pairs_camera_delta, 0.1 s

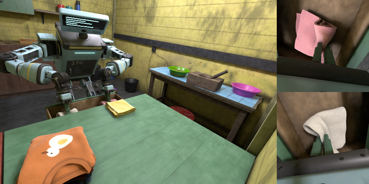R -413 126 788, 10 98 18, 64 7 -76, 9. L -215 72 966, 8 98 18, -65 -8 76, 9. Base. Camera 1203, 12 -91 -41

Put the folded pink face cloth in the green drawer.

R: position x=-5 y=-5 z=+5 rotation rx=+1.6 ry=-0.4 rz=+1.4 grip=-4 | L: position x=-4 y=-5 z=+3 rotation rx=+1.6 ry=-0.4 rz=+1.2 grip=-4 | base forward=+0 left=+0 turn_left=+0.0
